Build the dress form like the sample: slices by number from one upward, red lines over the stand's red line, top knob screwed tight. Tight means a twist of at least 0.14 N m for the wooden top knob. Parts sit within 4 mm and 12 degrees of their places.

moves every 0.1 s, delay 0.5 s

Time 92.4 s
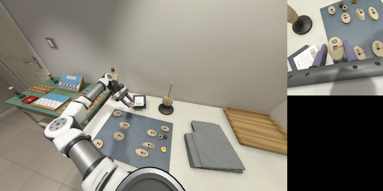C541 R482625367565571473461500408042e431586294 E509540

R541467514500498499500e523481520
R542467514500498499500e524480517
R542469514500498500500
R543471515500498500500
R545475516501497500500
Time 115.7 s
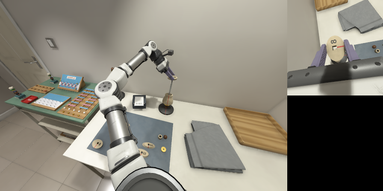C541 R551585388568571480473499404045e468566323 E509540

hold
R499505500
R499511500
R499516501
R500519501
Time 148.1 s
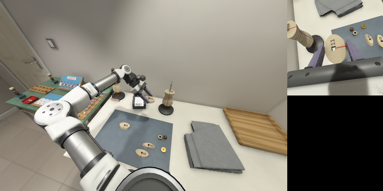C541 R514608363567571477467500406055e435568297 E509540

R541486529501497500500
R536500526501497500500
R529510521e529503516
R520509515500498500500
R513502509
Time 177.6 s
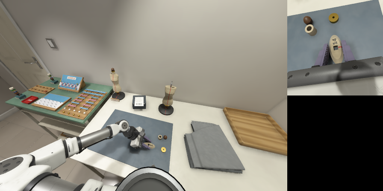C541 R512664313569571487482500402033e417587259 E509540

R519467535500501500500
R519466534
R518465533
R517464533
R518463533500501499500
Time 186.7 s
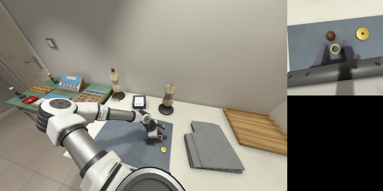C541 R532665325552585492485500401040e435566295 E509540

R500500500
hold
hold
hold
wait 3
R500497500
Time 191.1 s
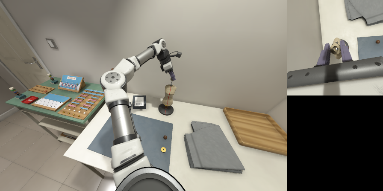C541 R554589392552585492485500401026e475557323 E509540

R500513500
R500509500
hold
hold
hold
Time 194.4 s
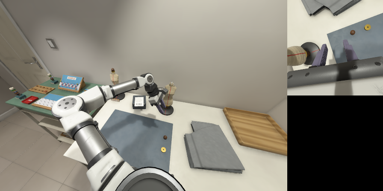C541 R534625349549584478458500409042e439571302 E509540

R496528462500507500500
R495524467500506501500
R496518475500504501500
R497511484500503500500
R498506492
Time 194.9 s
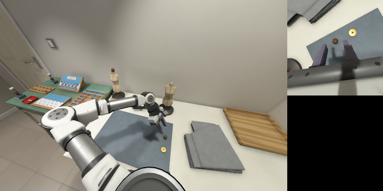C541 R533642325545585471446500416042e432577295 E509540

hold
hold
hold
R503504499
R505510496
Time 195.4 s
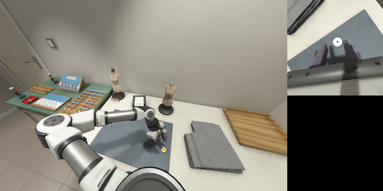C541 R531654309541585467438500422042e429581290 E509540

R508518494
R509524493
R507521495
R503515498
R500507499
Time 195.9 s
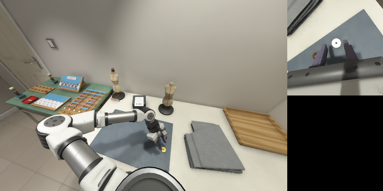C541 R532656308541585467438500422042e429582290 E509540

R500502499
R500500500
hold
R500500500500500500460
R500500500500500500460
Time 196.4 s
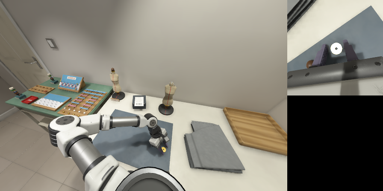C541 R535666305541585467438500422042e431587294 E509540

R500500500500500500460
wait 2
R500500500500500500469
R500499500
R500493500
R500486501
R501477506500495500500
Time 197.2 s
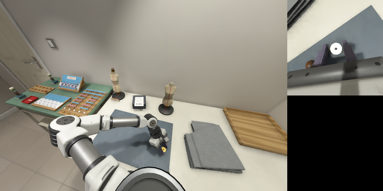C541 R535666305541585467438500422031e431587294 E509540

R504470514500489500500
R506466526500484500500
R509464536499481500500
R510463540500480500500
R510462540500481499500
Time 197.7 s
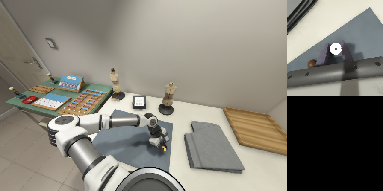C541 R535663305541585467438500422028e431585294 E509540

R509461539500482499500
R508461539500483500500
R508461538501484500500
R509460537501484500500
R508459537500484500500
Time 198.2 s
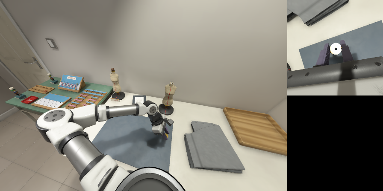C541 R538644320548585480463499407028e431575293 E509540

R508460537500484500500
R508460537500484499500e514482508
R508459537501484499500e514488510
R508460538501483500500e515493513
R508461539500482500500e518493515
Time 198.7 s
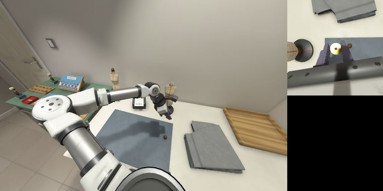C541 R543623341552585497494500400028e436563296 E509540

R509463540500481500500e520495517
R508466542501480500500e523497519
R508476543501478500500e525497519
R508487543501476500500e525502520
R507503538500477500500e522502517
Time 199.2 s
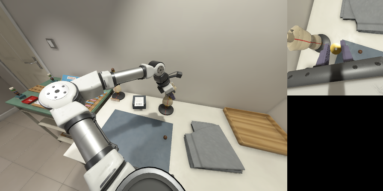C541 R547601362551585513525500403028e444554301 E509540

R506514530500479500500e518504514
R503512521501485500500e512506510
R502505513501491500500e508506507
R501501506501495500500e504503503
R500500501
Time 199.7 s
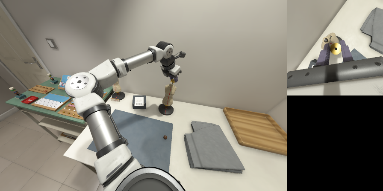C541 R551585384542585532560500420028e457553312 E509540

hold
hold
R500504499
R500508499
R500510500
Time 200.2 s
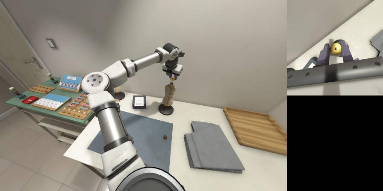C541 R553589395533585541578500438028e463555317 E509540

R500510500
R500510500
R500511500
R500509500
R500506500
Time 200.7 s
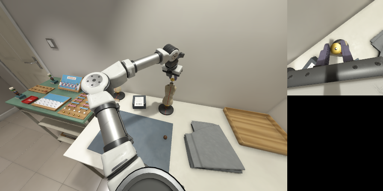C541 R553591394533585542578500438028e463555317 E509540

R500503500
hold
R500501500499500500500
hold
hold
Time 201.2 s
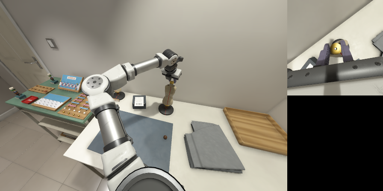C541 R553596395533585542578500438028e462558317 E509540

R500501500500500501511
hold
hold
hold
hold
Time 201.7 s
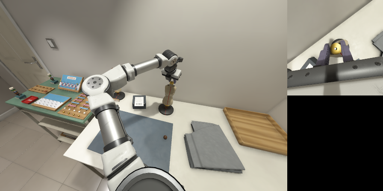C541 R553597395533585541578500438028e462558317 E509540

hold
R500499499
R498495497
R495490494
R491483489
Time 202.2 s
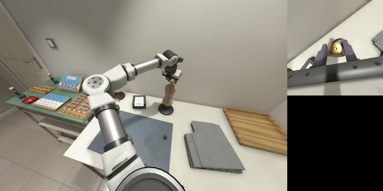C541 R553597395532585541578500438039e462558317 E509540

R488478484499499500500
R488486481498494501500
R490499478496489502500e493494493
R493517473494485504500e495502498
R494530469493482504500e498509503
R495537467492480504500e499513505
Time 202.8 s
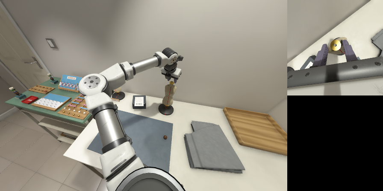C541 R551593392532585541578500438039e460556315 E509540

R496538466492480503500e502509505
R496539466492480503500
R496539465491480502500
R495539464491480501500
R495538464491480501500
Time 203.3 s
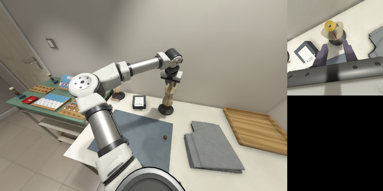C541 R546596378519590540590500456039e456554312 E509540

R494537463491479500500
R494536462490479499500
R494536462490479498500
R494536462491479498500
R494536463492479498500
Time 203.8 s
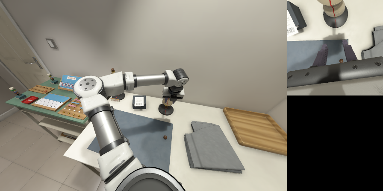C541 R544617359502595530600500493039e457558314 E509540

R495536465492480497500
R496534473493483496500
R497529481494486497500
R498521490496491498500
R500513496498495499500
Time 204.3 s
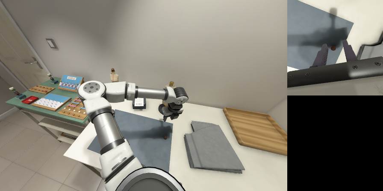C541 R541637339495599513595500532039e456564315 E509540

R500506499
R500502500500499500500
hold
hold
R500505500500500500497
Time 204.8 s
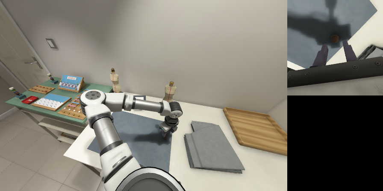C541 R539654326499600500582501557039e453574315 E509540

R500511500
R500519500
R500524500
R500520500
R500513500
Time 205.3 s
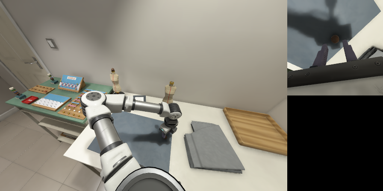C541 R539656326499600500580501560039e453575315 E509540

R500507500
hold
hold
hold
R499499500500500500464
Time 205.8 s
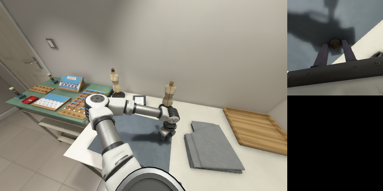C541 R539665326499600500580501560036e454580317 E509540

hold
R500500500
hold
hold
hold
R500497500
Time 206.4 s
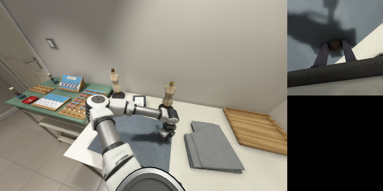C541 R539667326499600500580501560036e454581317 E509540

R500492500
R501482502500498500500
R501470507500494500500
R502463515500490500500
R504460524500486500500
R505460529500483500500
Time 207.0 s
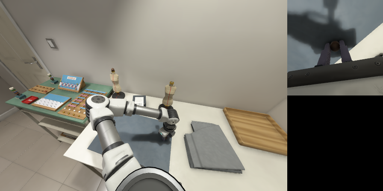C541 R539666326499600500580501560024e454581317 E509540

R506460532500482500500
R506460533500482500500e509486503
R506461533500483500500
R505461533500483500500
R506461532500482500500
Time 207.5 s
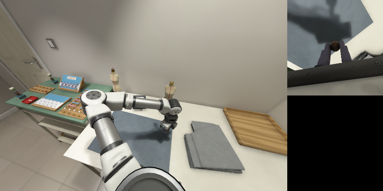C541 R540650332499600500571501570024e454572316 E509540

R506461532501482500500
R506461532501483500500
R506461533500483500500
R506462533500483500500
R507463534500483500500
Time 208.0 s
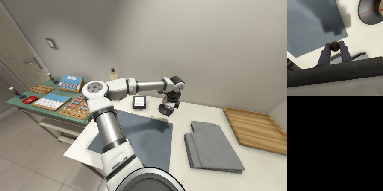C541 R543628350499600499544501590024e459563317 E509540

R508464535500482500500
R508467536501482501500
R509470537501483501500
R509478535501483500500
R508490530501484500500
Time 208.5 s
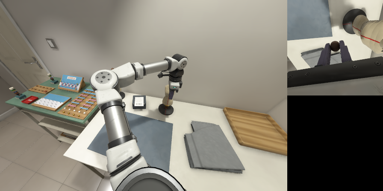C541 R546607367500600499513501599024e470553320 E509540

R505501522501487500500
R503507512501491500500
R501508504500495500500
hold
R500501500
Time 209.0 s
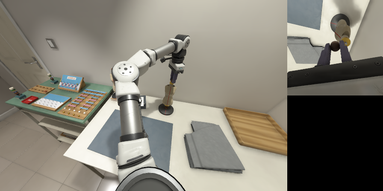C541 R550590386500600499480501598024e489548324 E509540

hold
hold
R500503500
R500506500
R499507500
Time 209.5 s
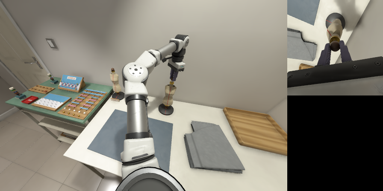C541 R552591392500600499465501594024e495550325 E509540

R499506500
R500505500
R500504500
R500503500
hold
hold
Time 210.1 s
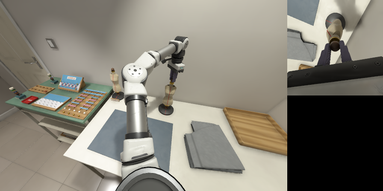C541 R552594392500600499465501594024e494551326 E509540

R500503500500513500500
R500503500500527500500
R500503500500539500500
R500503500500548500500
R500503500500552500500
R500503500500552500500
R500503500500552500500
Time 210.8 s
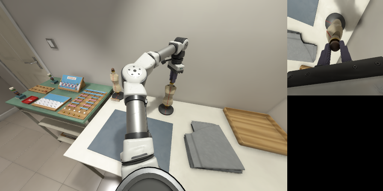C541 R552594393500600499472501596024e494551326 E509540

R500502500500552500500
R500502500500553500500
R500502500499553500500
R500502500499552500500
R500502500500552500500
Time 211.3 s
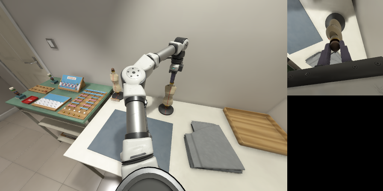C541 R552594393500600500554500584024e493554327 E509540

R500502500500553500500
R500502500500553500500
R500502500500552500500
R500502500500552500500
R500502500500552500500
